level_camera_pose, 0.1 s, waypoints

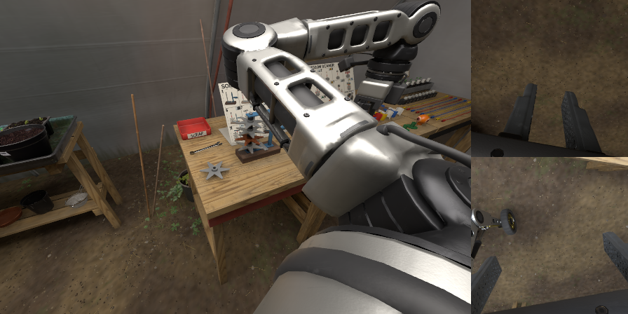R 303 216 392, 0 100 0, 70 0 71, 110. L -569 218 -175, 0 100 0, -47 0 -88, 28. Base. Head -45 38. Camera 1306, 0 61 79, 100 0 0
R576554348500600500570500571110 L358554206500600500453500412028 B500500500 E500500

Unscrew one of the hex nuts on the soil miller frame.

L358554206500600500451500413028 B501500493
